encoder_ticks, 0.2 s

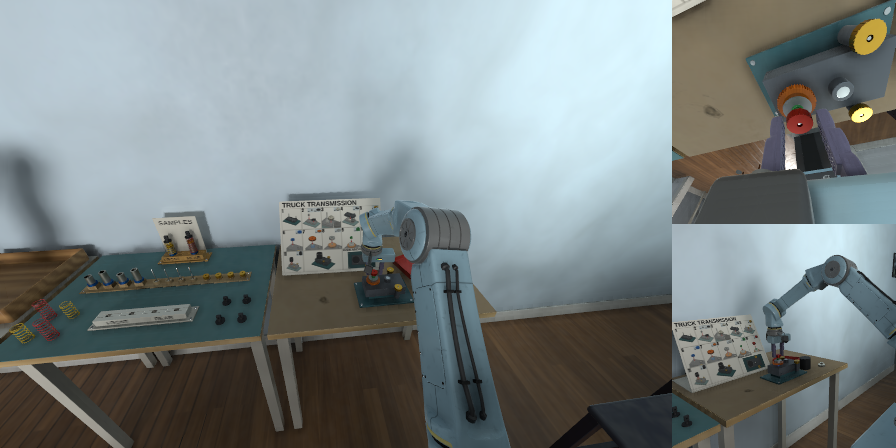R joints 8 45 12 79 -29 68 -7, 662 -17 914, 0 0 -100, -11 -99 0, 33. Torso joints 475. Camera 30 174 1487, 86 -10 -51, -11 -99 0
2145,2557,2185,2946,1723,2817,1973,33,475

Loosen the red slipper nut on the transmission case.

2110,2566,2121,2922,1775,2824,2264,33,476
